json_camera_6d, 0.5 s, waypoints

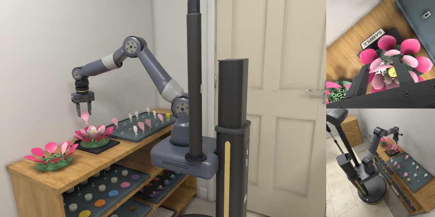R -435 29 1260, -2 95 31, 79 -17 59, 46. Base. Camera 468, -4 -97 -22
{"arm": {"position": [-0.435, 0.029, 1.260], "rotation": [-0.615, -0.260, 0.744, 0.788, -0.174, 0.591], "gripper": 0.046}, "base": [0.000, 0.000, 0.000]}

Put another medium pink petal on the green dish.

{"arm": {"position": [-0.524, 0.093, 1.087], "rotation": [-0.423, -0.335, 0.842, 0.906, -0.134, 0.402], "gripper": 0.045}, "base": [0.000, 0.000, 0.000]}
